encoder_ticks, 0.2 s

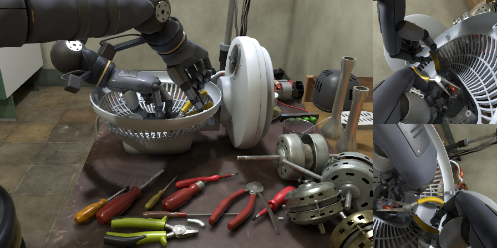R joints 84 11 -91 57 84 -45 -45, 712 13 110, 46 -17 -87, 15 98 -12, 6, tips 15 32 125, 16 62 126, 7 43 74, -10 40 66, -22 40 59. L joints 91 18 -123 97 -161 68 -67, 627 51 50, 39 5 -92, -92 1 -39, 0, tips 14 -40 123, 23 -48 125, 6 -57 125, -10 -41 60, -22 -40 54. Torso joints 351. Camera 666 -646 396, 3 89 -45, 100 -2 2
3005,2172,1009,2702,3008,1536,1535,6,15,32,125,16,62,126,7,43,74,-10,40,66,-22,40,59,3080,2254,651,3151,214,2824,1282,0,14,-40,123,23,-48,125,6,-57,125,-10,-41,60,-22,-40,54,351

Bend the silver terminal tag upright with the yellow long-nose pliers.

3016,2168,991,2698,3028,1543,1534,6,15,31,125,16,62,126,7,43,74,-10,41,66,-21,40,59,3067,2251,645,3136,218,2811,1282,0,16,-41,122,22,-46,124,6,-51,124,-10,-41,60,-21,-40,54,350
